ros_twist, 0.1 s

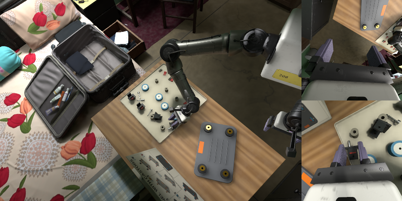R 393 -482 73, 61 -46 -64, -61 -79 -1, 33. L 369 -18 465, 0 0 -100, 0 -100 0, 94. Base. Camera 753 -222 1299, -31 -33 -89, -48 87 -15

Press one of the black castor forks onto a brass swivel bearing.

right_twist: {linear: {x: 0.000, y: 0.000, z: 0.000}, angular: {x: 0.00, y: 0.00, z: 0.00}}
right_gripper: {position: 0.033}
left_twist: {linear: {x: 0.000, y: 0.000, z: 0.000}, angular: {x: 0.00, y: 0.00, z: 0.00}}
left_gripper: {position: 0.094}
cmd_vel: {linear: {x: 0.000, y: 0.000}, angular: {z: 0.00}}
